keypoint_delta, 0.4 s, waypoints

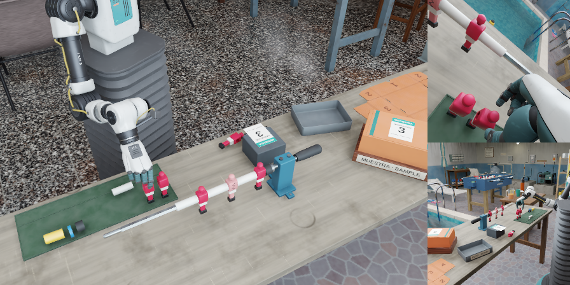R -231 943 879, -2 100 4, 46 4 -89, 25, tips 15 19 124, 15 74 125, 7 44 71, -10 40 63, -22 40 56. Base. Camera 1060, -1 67 74, 100 2 0

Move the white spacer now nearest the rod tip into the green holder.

R544458469504502488500499496t501503499i500497499m500500503r500500502l501499503 B500500500
